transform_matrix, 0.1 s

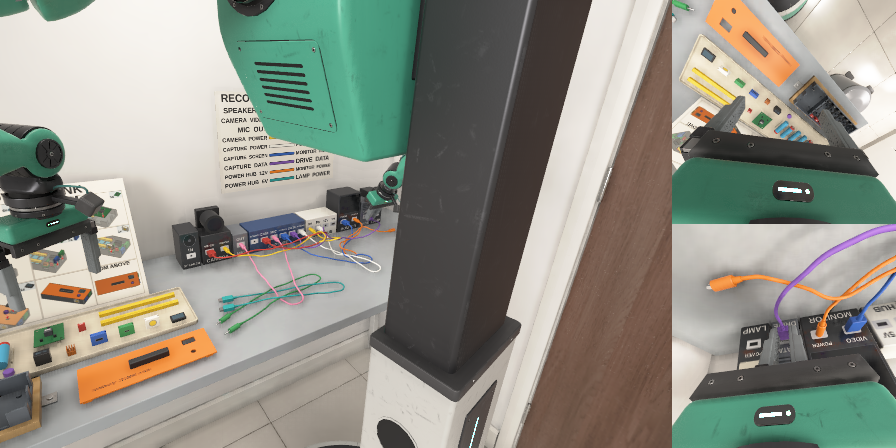R 512 -609 50, 49 -7 -87, 15 99 1, 15. L 367 341 212, 0 0 -100, -41 91 0, 110. Base. Camera -291 397 548, 64 -66 -39, -70 -71 5
right matrix: -0.857 0.153 0.492 0.512 0.136 0.988 -0.071 -0.609 -0.497 0.007 -0.867 0.050; gripper: 0.015
left matrix: -0.913 -0.407 0.002 0.367 -0.407 0.913 0.003 0.341 -0.003 0.002 -1.000 0.212; gripper: 0.110
base: 0.000 0.000 0.000

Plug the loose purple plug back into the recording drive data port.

right matrix: -0.856 0.154 0.493 0.516 0.137 0.988 -0.072 -0.610 -0.498 0.006 -0.867 0.050; gripper: 0.000
left matrix: -0.913 -0.407 0.001 0.367 -0.407 0.913 0.003 0.341 -0.002 0.002 -1.000 0.212
